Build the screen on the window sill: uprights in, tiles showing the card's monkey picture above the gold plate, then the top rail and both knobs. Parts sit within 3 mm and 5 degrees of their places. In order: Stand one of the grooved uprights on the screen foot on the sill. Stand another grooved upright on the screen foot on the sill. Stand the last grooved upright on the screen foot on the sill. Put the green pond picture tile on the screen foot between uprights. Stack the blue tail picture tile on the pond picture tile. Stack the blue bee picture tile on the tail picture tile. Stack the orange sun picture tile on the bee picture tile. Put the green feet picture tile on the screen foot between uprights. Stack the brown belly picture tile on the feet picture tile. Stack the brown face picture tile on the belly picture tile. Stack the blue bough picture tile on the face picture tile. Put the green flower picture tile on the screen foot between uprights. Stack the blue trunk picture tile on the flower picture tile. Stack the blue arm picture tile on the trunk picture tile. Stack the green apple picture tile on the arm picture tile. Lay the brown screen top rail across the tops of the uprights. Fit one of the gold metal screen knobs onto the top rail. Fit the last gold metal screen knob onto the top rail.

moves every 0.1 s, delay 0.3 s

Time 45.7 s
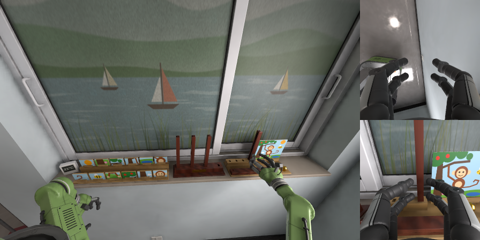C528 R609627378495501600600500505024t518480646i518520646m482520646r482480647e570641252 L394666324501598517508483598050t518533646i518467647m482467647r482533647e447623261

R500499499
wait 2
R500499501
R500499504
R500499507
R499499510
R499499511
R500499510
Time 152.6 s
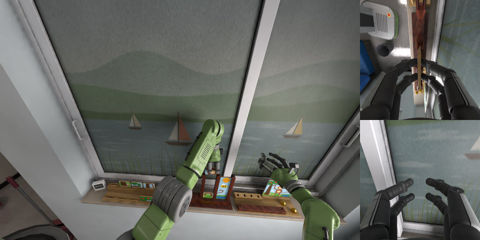C528 R613618368494500600600500506025t519479646i518520646m482520646r482480647e570641247 L544634365511599500509499600000t519506646i518490646m482491646r482507646e494598305

L494502499
L494501499
L496502499501500502500
L499503499501500504500
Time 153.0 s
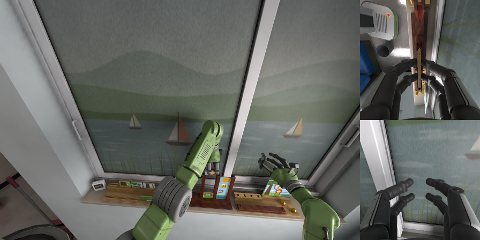C528 R613617368494500600600500506025t519479646i518520646m482520646r482480647e570641247 L543636365511599500510499600000t519506646i518490646m482491646r482507646e494599305

L501504499500500505500
L502504499500500505500
L502505498501500504500
L501504498501500503500
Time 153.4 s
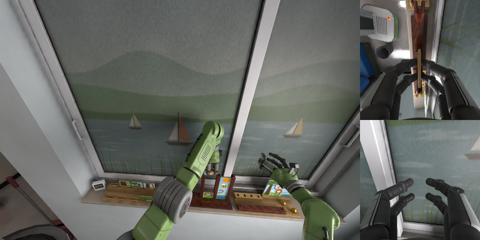C528 R613617368494500600600500506025t519479646i518520646m482520646r482480647e570641248 L543638366506600500510499600000t519506646i518490646m482491646r482507646e495598305

L500504498500500502500
L500502499
hold
hold
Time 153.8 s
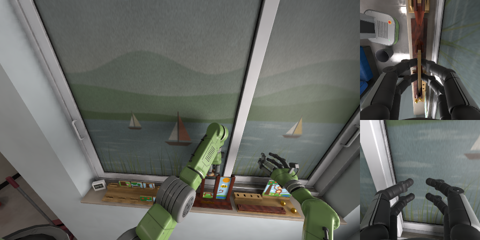C528 R613618368494500600600500506025t519479646i518520646m482520646r482480647e570641247 L543640365502600501510499600000t519506646i518490646m482491646r482507646e497598305

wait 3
L498500499
L498501499
hold
hold
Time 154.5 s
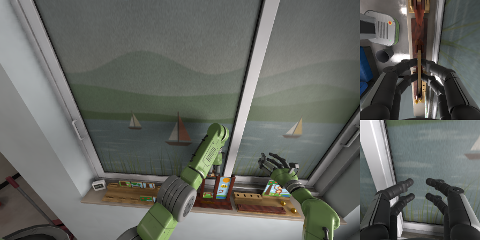C528 R613617368494500600600500506025t519479646i518520646m482520646r482480647e570641247 L544640365502600501510499600000t519506646i518490646m482491646r482507646e497598305

hold
L498502498t500486493i500522489m500524487r500478487
L498506498501500501500t500490496i500517492m500519491r500483491
L498511498502499501500t500492497i500513494m500515493r500486493
L498515498503499501500t500494497i500511495m500512494r500489494
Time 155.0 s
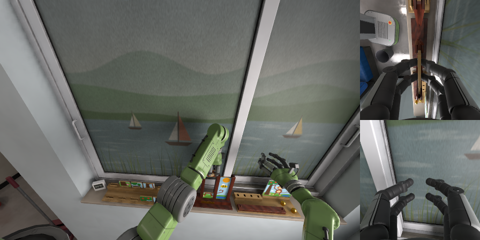C528 R613617368494500600600500506025t519479646i518520646m482520646r482480647e570641247 L544641365501600501510499600000t519506646i518490646m482491646r482507646e497598305

L498518497505499500500t500495498i500508497m500510496r500490496
L498519497509499499500t500496498i500507497m500509496r500492496
L498518496513499499500i500506498m500508497r500493497
L498517496516500499500t500496499i500505498m500507497r500493497
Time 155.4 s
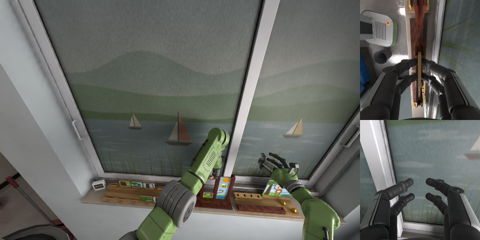C528 R613618368494500600600500506025t519479646i518520646m482520646r482480647e570641247 L544647365500600505509495599002t519507646i518490646m482491646r482508646e497604303

L498516496518500499500i500504498m500506497r500493497
L498517497518500498500t500496499i500504499m500505498
L499516497518500498500i500503499r500493497
L499518497517500499500t500496498r500494497
